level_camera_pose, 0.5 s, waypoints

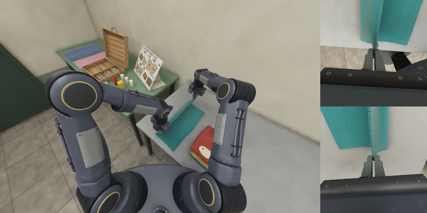R 271 599 595, 8 99 11, -74 -2 68, 5. L 2 599 305, -1 100 1, 73 2 -68, 3. Base. Head 0 50. Camera 710, 0 77 64, 100 0 0
R568650399508599511426498568005 L500650326499600501573502432003 B500500500 E500500

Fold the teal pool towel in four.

R568650399508599511426498568006 L500650326499600501573502432001 B493492500 E500499
